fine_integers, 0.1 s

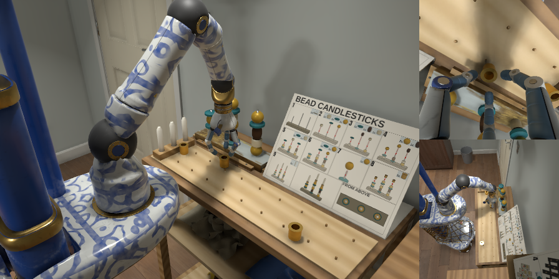R 483 60 79, 0 0 -100, -6 100 0, 48, tips 0 -32 147, 28 16 146, -28 16 147. Base. Camera -252 -702 688, 58 66 -47, 74 -67 -4
48302,5958,7859,964,-31393,5,4769,0,-3177,14661,2752,1621,14638,-2767,1575,14674,0,0,0

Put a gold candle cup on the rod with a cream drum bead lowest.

48306,5963,6637,934,-31398,8,4597,0,-3077,14661,2652,1521,14638,-2567,1475,14674,4,2,0
